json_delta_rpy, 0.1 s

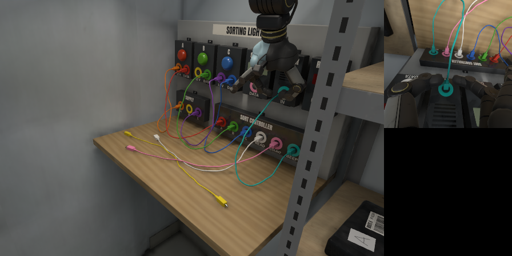R 886 -134 245, 37 6 -93, -16 99 0, 18, tips 0 -22 158, 30 125 156, 0 19 160, -30 125 156. Camera 255 -535 447, 57 71 -40, 79 -62 3

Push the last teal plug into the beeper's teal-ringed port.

{"arm": {"grip": 0.09, "thumb": {"thumb_x": 0.0, "thumb_y": 2.8, "thumb_z": 0.7}, "middle": {"middle_x": 0.0, "middle_y": -3.1, "middle_z": 0.1}}}
